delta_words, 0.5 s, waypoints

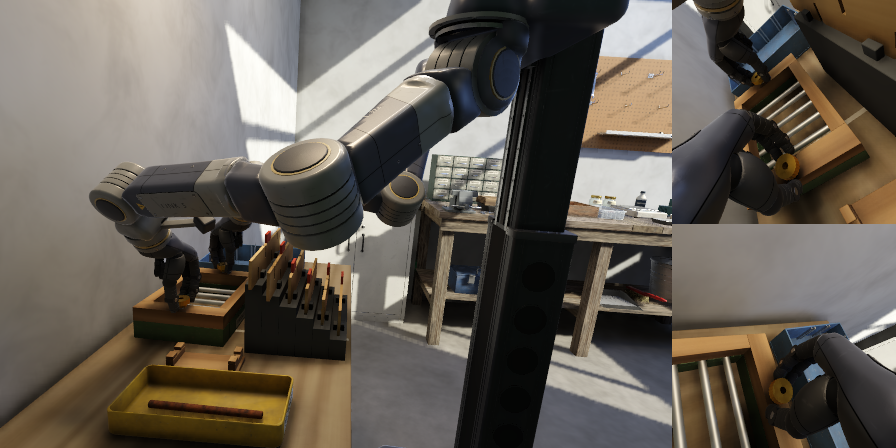R -246 289 816, 1 100 -1, -65 1 76, 29, tips 15 25 125, 24 69 126, 6 69 126, -10 43 56, -23 42 51. L -265 290 617, 0 100 0, -8 0 -100, 29, tips 16 -25 124, 24 -69 125, 6 -69 125, -10 -43 56, -22 -41 51. Base. Camera 369, 1 21 98, 100 -7 0

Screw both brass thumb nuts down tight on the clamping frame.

R away 2 ccw 53 open 3t500498500i500503500m500501500r500498506l501499504 L right 2 away 2 ccw 53 open 3t500501500i500499500m500499500r500502507l501502506 B500500500
